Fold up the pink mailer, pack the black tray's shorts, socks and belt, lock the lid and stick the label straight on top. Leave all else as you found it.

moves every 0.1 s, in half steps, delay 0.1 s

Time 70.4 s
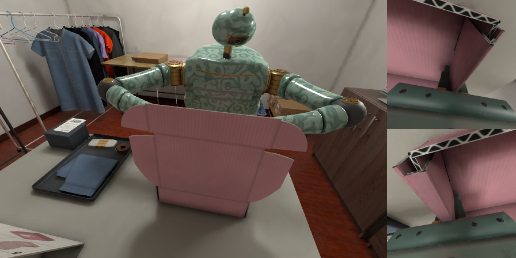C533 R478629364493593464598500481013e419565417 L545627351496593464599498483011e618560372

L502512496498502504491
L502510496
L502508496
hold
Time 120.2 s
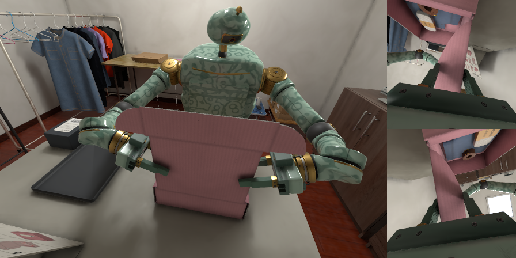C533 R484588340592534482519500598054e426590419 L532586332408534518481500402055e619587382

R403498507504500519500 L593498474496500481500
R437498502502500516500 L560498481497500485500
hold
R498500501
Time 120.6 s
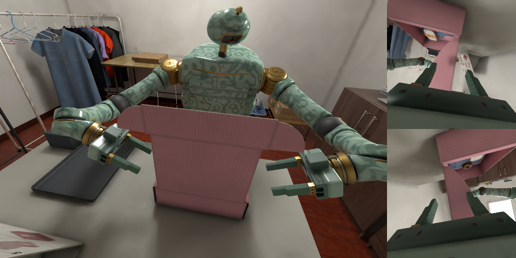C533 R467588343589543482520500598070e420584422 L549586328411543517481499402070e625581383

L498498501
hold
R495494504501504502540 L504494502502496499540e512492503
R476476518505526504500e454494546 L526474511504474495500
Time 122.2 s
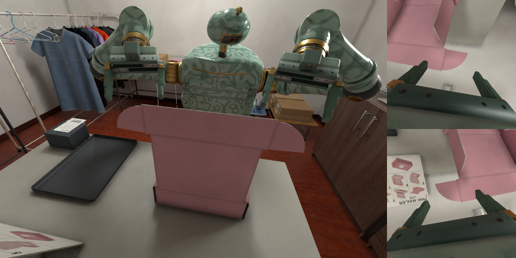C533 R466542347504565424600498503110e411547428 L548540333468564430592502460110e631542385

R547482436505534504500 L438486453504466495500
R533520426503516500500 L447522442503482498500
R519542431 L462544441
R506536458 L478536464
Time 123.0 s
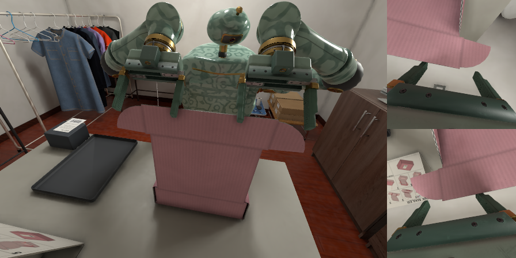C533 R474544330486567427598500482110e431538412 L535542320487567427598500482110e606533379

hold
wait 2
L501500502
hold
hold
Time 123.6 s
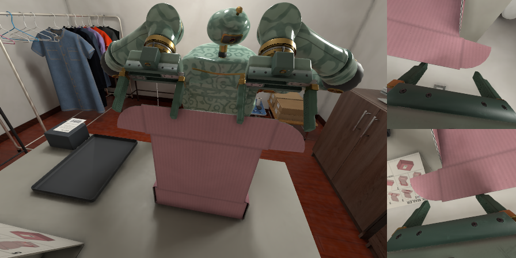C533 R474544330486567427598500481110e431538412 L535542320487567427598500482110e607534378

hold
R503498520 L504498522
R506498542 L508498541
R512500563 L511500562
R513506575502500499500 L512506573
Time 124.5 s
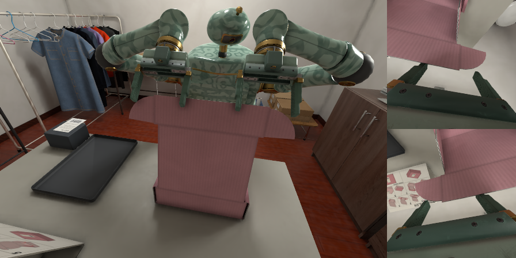C533 R478547350487568428598500481110e424534419 L539545340487569428598500482110e616529383

R515544588531500495500 L514542587531500495500
R516550585535500494500e493486515 L513548585537500493500
R514558579538500494500 L512556581538500494500
R513564575538500494500 L511562576536500496500
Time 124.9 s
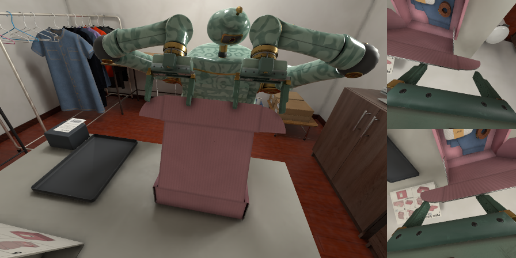C533 R481556369489581443598500481110e422529424 L542554358489581443598500481110e619524387

R513568568534500495500 L511568569534500495500
R512572563531500495500 L509572563531500495500
R510578554531500495500 L509578556531500495500e501530484
R508580548529500496500 L508580548529500496500e499538481
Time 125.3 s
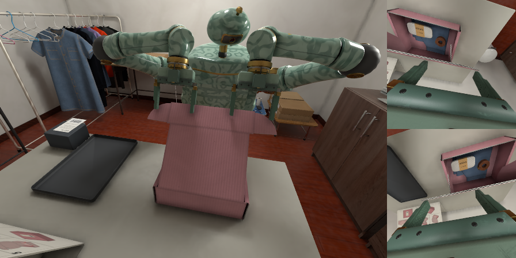C533 R484570383493593464598500481110e420530425 L545568373493593464598500482110e621525387

R508584541526498495500 L508584541526500495500e496546478
R507584537524498495500 L507584537524500495500
R504584529522500496500 L504584529522500496500
R504580522520500497500e498556484 L504580522520500497500
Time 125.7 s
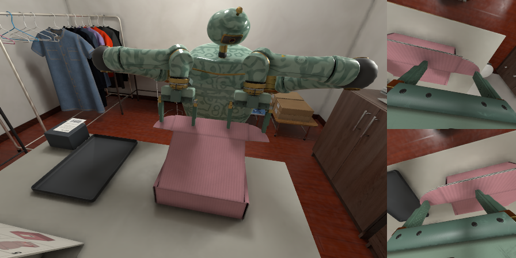C533 R486588392497598482598500482110e419539422 L547586382497598482598500481110e620534382

R502576516518500497500e498560487 L503576518518500497500
R500570510515500497500e498556491 L503568510515500497500
R499558506512500499500e500544493 L501556504513500498500
R501542502509500498500 L500542503509500498500
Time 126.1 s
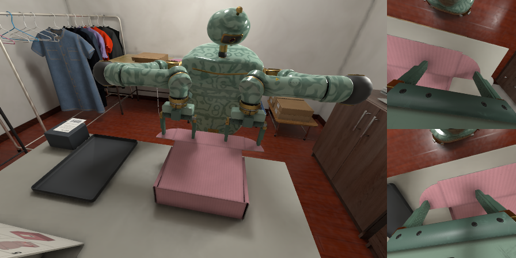C533 R487604395500600496598500481110e418551420 L547602385500600495598500482110e620545379

R501522502504500499500 L501524502504500499500
hold
hold
L500498503
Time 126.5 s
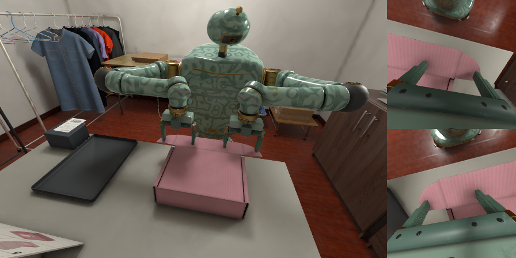C533 R487610396500600500598500481110e418555419 L547608385500600500598500482110e619549378

R500500500 L500500503
R495502504 L498506501
R492506509500500497500 L500514500500500503500
R493514508499500486500 L500520500503500515500
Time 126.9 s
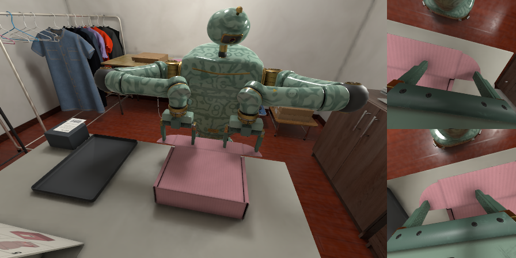C533 R487610396500600500598500481110e418555419 L547608386500600500598500482110e619550378

R495520504495500474500 L501522502505500526500
R498518501494500472500 L501518502504500529500
R501512502495500476500 L498512501503500525500
R504510499496500481500 L498510501503500520500
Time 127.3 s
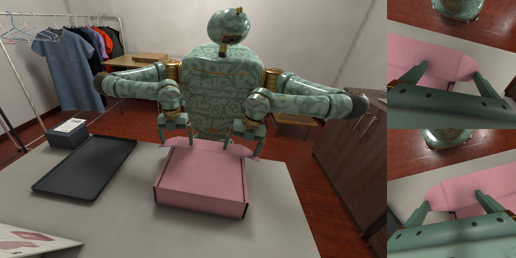C533 R485613397513599498597487482110e411563427 L547613385488599502598513482110e628558381

R504510499496500481500 L497510502503500520500
R504508499497500480500 L497510502504500519500
R504508499497500480500 L494508502504500519500
R504508499496500478500 L494508502503500520500
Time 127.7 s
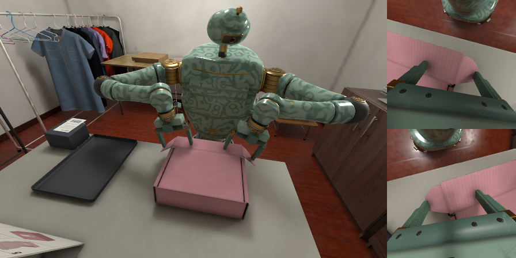C533 R486616397529596494594470482110e407569434 L547615386471596505594530482110e635565385

R507508500496500478496 L494508502504500522496
R508506501497500480500 L494508502504500522500
R509506498496500481496 L491506502503498520496
R509506498495500479500 L491506502503500520500
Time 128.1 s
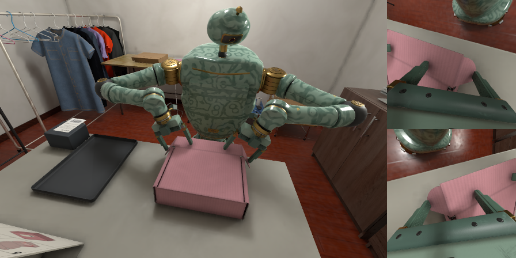C533 R487617396543590492588456483106e404573441 L545617386457590508588544483106e641570390

R510504500496500478495 L490506503504500522495
R510504500497500475500 L490506503505500524500
R513504501495500476500 L489506506505500524500
R508502501497500485500 L492502503502500516500
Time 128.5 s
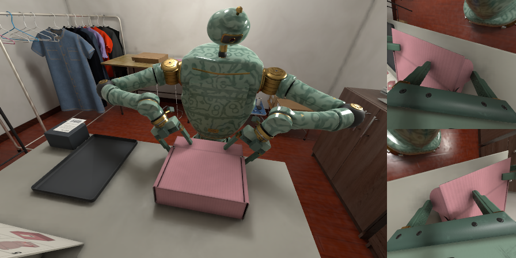C533 R489619396557582489580442485097e402577447 L543618386443582511580558485097e645574395

hold
R500500500
R500500500500500500493 L500500503500500500493
hold
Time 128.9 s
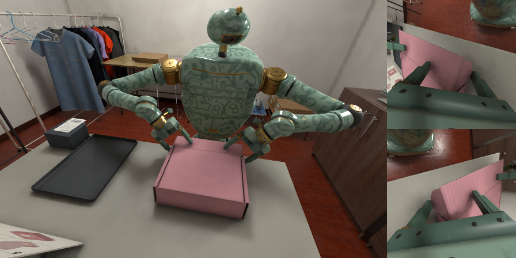C533 R490619396562578488576437486097e401578449 L542618386438577511576563486097e647576397

hold
R501500502
hold
R501500502500500497500 L500502500501500502500
R501502502
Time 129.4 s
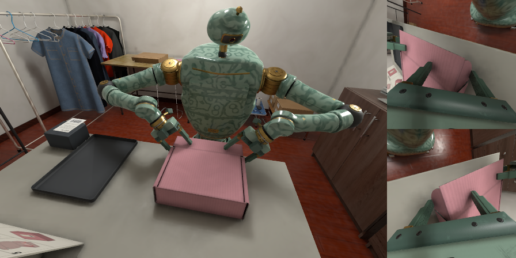C533 R490619396562577488576437486090e401578449 L542618387438577511576563486090e647576397

hold
hold
hold
R503504500499500496500 L498504501501500502500
R503508500500500493500 L498508501500500503500
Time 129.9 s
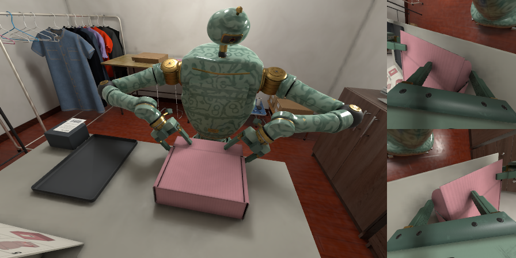C533 R490619396563577488575436486091e401578450 L542618387437577512575564486091e647576398

R502508499499500496500
hold
L500504500
hold
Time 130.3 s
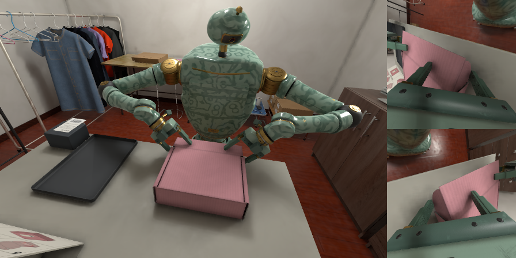C533 R491620396566574487573433487091e401579451 L542619387435575512574566486091e648577399

hold
R500504500
L500506500
R500506500 L500506500500500497500
R500508500 L500508500
R500506500501500504500 L500506500501500494500
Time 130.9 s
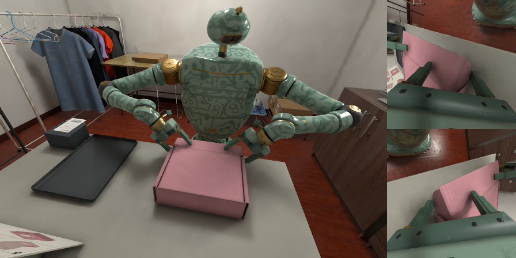C533 R491620396566574487573433487091e401580452 L542619387435575512574566486091e648577399

R499504498502500506500 L502506499500500493500
R499504498503500508500 L502504499498500491500
R497504500503500510500 L502504499499498488500
R499506498 L502508499
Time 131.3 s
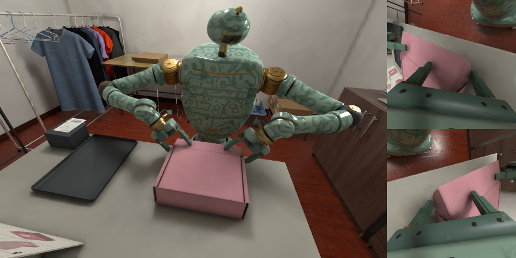C533 R491620396565575488574434486091e401579451 L542619387437577511576564485091e647577398

R499510498502500506500 L500512497500500493500
hold
R500510497
hold
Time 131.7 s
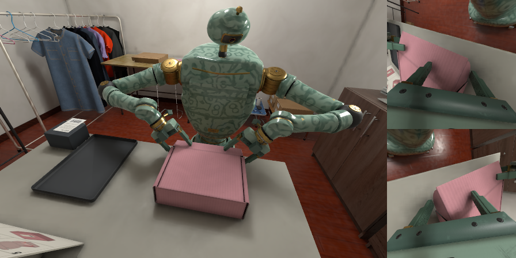C533 R490620396562577488576436486091e401579450 L542619386439579511577562485091e646576397

hold
hold
R499510498 L503468498
R499512498 L502428493
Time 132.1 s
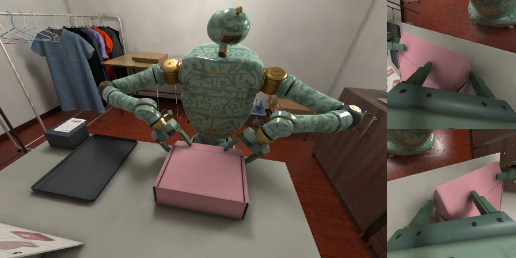C533 R490621396563577488576436486091e401579450 L542620386439579511577562485091e646576397

L485412483495500494500
L463426470492500489460
L440452455491498487460
L420476449489498488460
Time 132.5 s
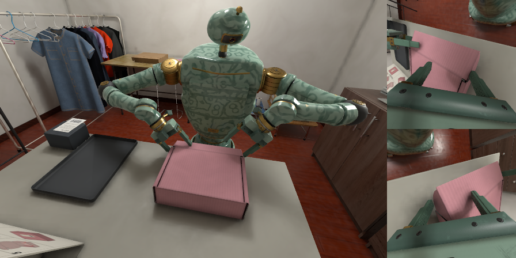C533 R490621396563577488575436487091e401579450 L540605383444582508581557484079e642568391

L416490447489500488460
R500512500 L416494447486500488461
L416494447486498488500
L417494444486498488500
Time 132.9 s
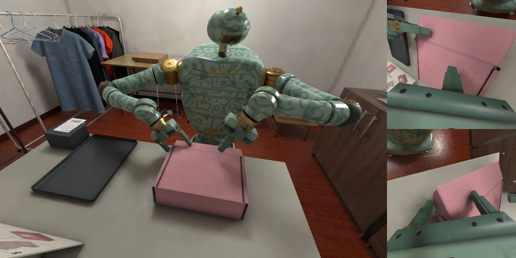C533 R490621396563576488575436487091e401579450 L523601373452587501586548480000e621563378

L417496444487498489500
L419504448487498489500
L433530460
L450558472
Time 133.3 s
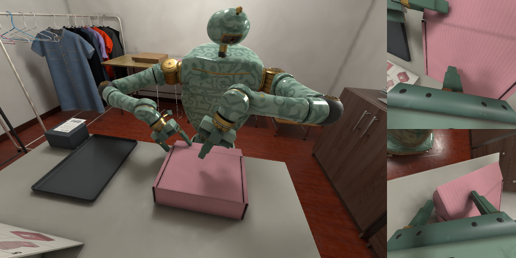C533 R490621396563576488575436487091e401579450 L505600362460591492590538477000e599559373

L473560483
L488544494
L497528500
L498520501500500500500
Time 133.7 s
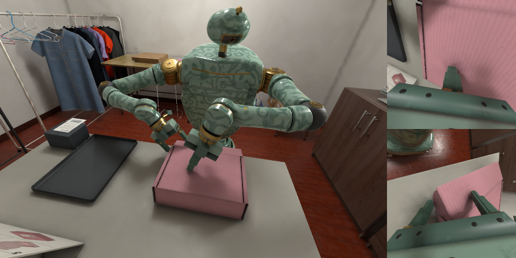C533 R490621396563576488575435487091e401579450 L498610358460591491590537477000e592565372

hold
hold
L498520501
R501512502503500508500 L498522501
R502508506501500519500
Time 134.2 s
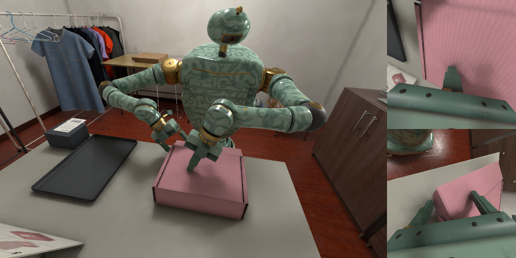C533 R490621396563577487575436486091e401579450 L498610358460591490590537477000e592565372

R503508510501500532500
R499512513500500540500
R497518512498500541500
R495522506497502537500
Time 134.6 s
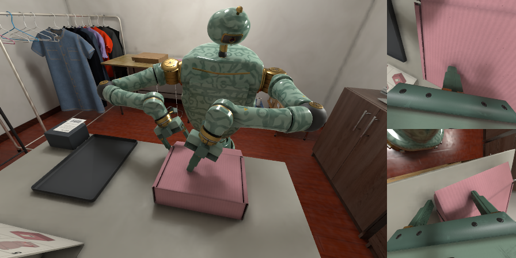C533 R490620398547587486586451486091e403577445 L498610358460591490590537477000e592565372

R494520502500502530500
R494518499500502527500
R495518496499502526500
R495516494498502524500
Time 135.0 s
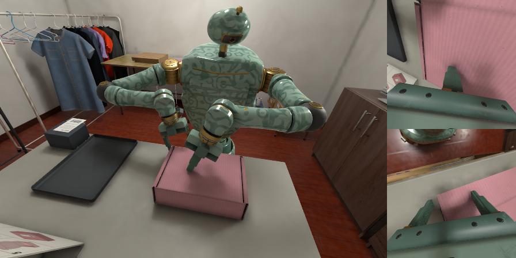C533 R490623399530594484594467486091e406575437 L498610358460591490590537477000e592565372

R495516494498504524500
R494516492498504524500
R494518489497504527500 L498522501
R491520482494506529500
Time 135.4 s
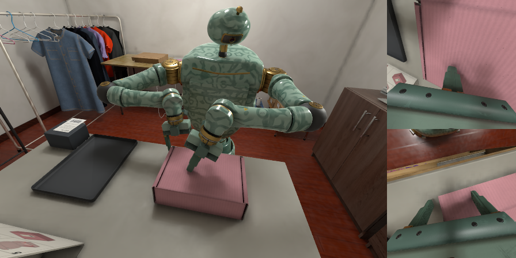C533 R490624398517597481597481486091e410574430 L498610358460591490590537477000e592565372

R491520474493508530500
R491512467492508526500
R493506463491506519500
R492504466
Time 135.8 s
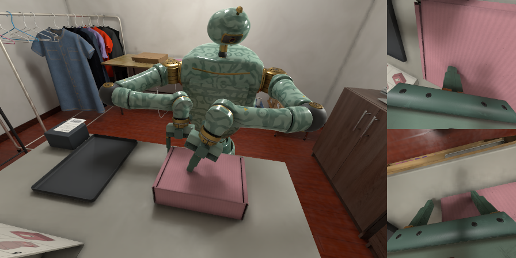C533 R489627394499597476599497483090e417571420 L498610358460591490590537477000e592565372

R491502472
R492500476
R495498479
hold
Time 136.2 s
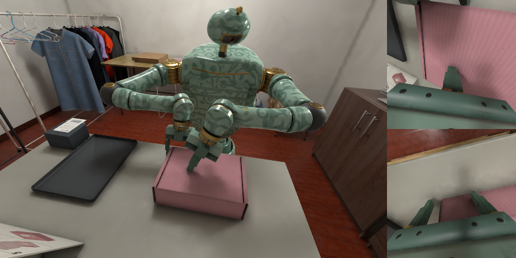C533 R488627391496597476599499484090e419571419 L498610358460591490590537477000e592565372

hold
hold
R497500500
R498492511 L500514503
R499460523 L506478501499500498500
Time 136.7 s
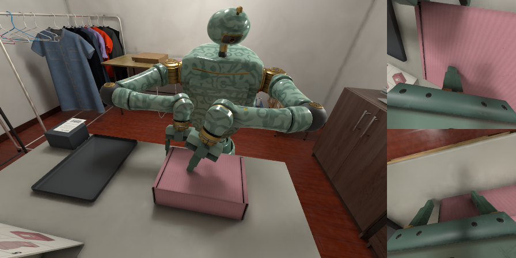C533 R488627391496597475599500483090e419570419 L497610358459591490590537477000e592565372

R499424528498502501460 L515438494494500499500
R496402525498502501460e494424502 L543424478494502502500
R494396519500500500460e497422510 L572444462494502502500
R493396510501500502486e489420516 L586468449494500502500
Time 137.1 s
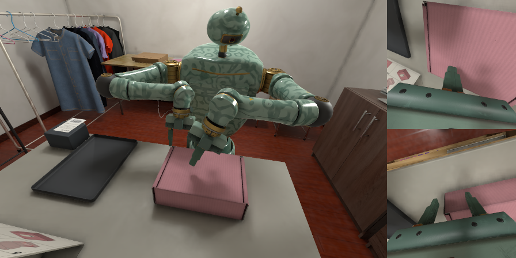C533 R487613395496596474598500482050e418559418 L501600356460591488590537475000e595559372

R492402509 L594480446493500500500
R493438508 L595484447493500500500
R498476504 L595484447493502500500
L593484444493500500500
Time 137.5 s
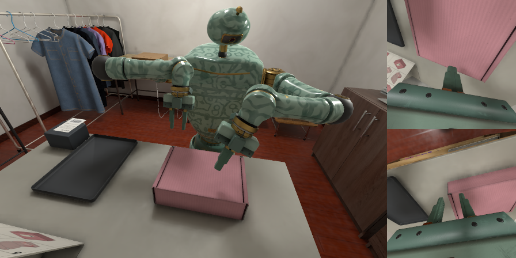C533 R486595397495596474598500482036e417545422 L520595344458589483589536473000e612558375

L588486448493500500500
L556490469
L520496490
hold
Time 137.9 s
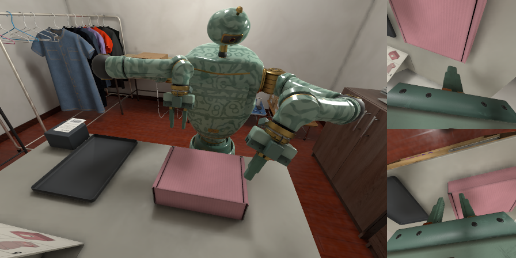C533 R486595397495597474598500482036e417544422 L536592334458588479589536471000e623559379

hold
hold
hold
B499499500
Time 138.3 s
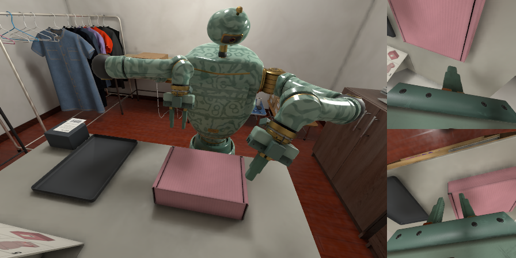C533 R486595397495597474598500482036e417544422 L537592334458588479589535471000e623559379

B495495498
B488489496
B482482494
B477477491
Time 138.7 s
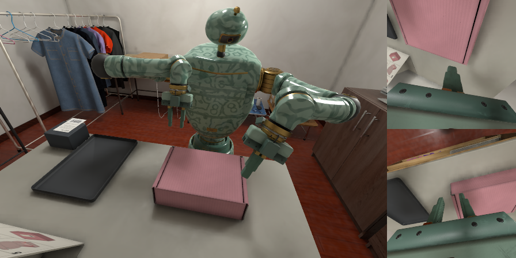C533 R483595401495597475598501481036e415544425 L534592337458588480589536470000e621559381

B472472489
B467468488
B462464487
B459461486
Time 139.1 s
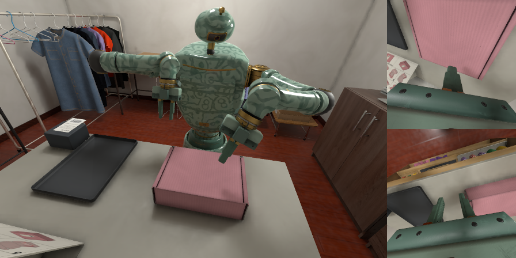C533 R472595415494597475598500478036e404544442 L521592350457588481588536468000e608559392

B457459485
B456457484
B455457484
B455457484
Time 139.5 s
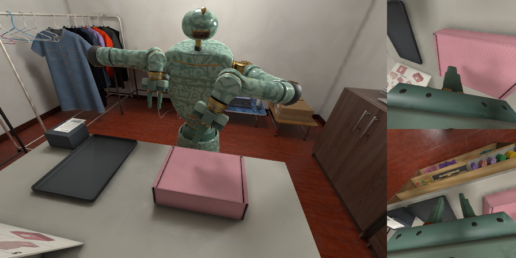C533 R453595443493597475596500473036e389544469 L499592375456588483586535464000e591559410

B456458484
B458460485
B461463486
B465466487
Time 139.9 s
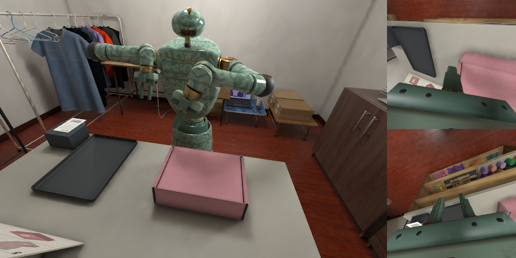C533 R437595468492597475595500469036e374544498 L480592399456588485584535460000e573559430

B470470489
B475475491
B480481493
B486487495
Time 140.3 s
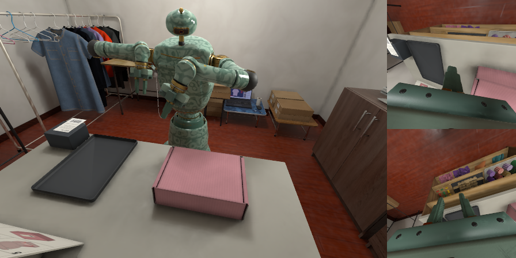C533 R427595486491597475594500466036e364544519 L468592415455588486583535457000e561559444

B492492497
hold
hold
hold
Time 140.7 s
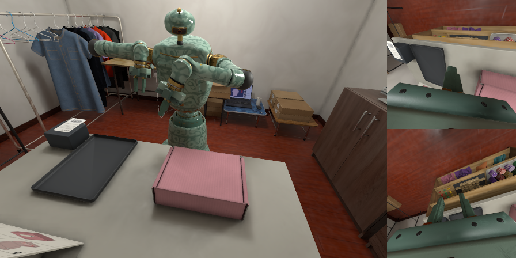C533 R425595490491597476594500465036e361545526 L465592419455588487583535457000e557559449

hold
hold
hold
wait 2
R499500498500498500500
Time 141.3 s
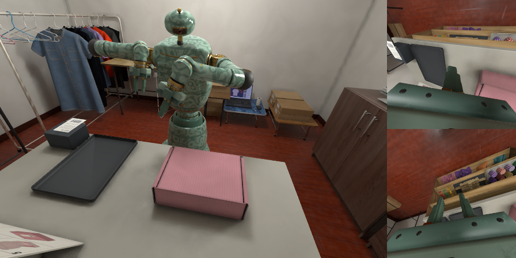C533 R425595490491597476594500465036e362544526 L465592419455588487583535457000e557559449

R496500491497494500500e498498507
R493502483496490501500e493498510
R488504477496484501500e491502514
R483506467493480500500e487504519
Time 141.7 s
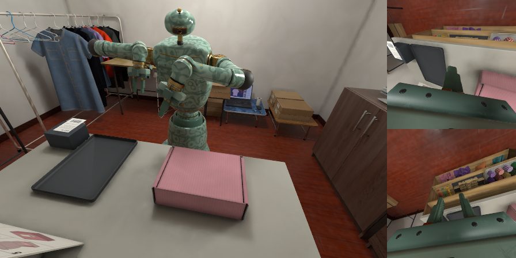C533 R424595487492596473596500471036e361544527 L465592419455588487583535457000e557559449

R478504459490474503500e485504523
R471504454486470505500e485506526
R465504449483466507500e483508530
R457506445481462511500e482508533
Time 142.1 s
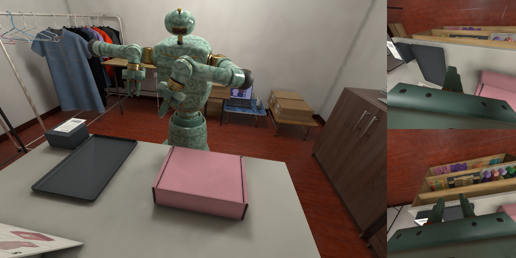C533 R419597478496594465599501490036e358545532 L465592419455588487583535457000e557559449

R447504442479458518500e482508536
R440500442475456523500e481506541
R433500443474454529500e482508540
R427500445475454533500e482508543
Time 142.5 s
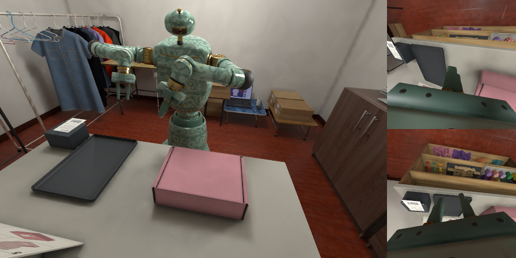C533 R407598466496587450597515519036e354547539 L465592419455588487583535457000e557559449

R423498450476454538500e483508545
R419496458476454545500e486508542
R420496465478456548500e485514543
R421498471481458549500e488512541
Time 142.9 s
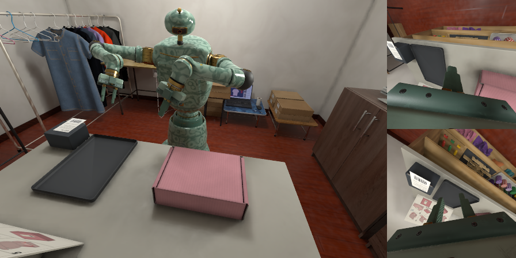C533 R390598456492575435576547545036e351549548 L465592419455588487583535457000e557559449

R427498479484460549500e490510540
R433498487486464548500e493508535
R441500491489470545500e492510533
R449500495491474542500e494508529
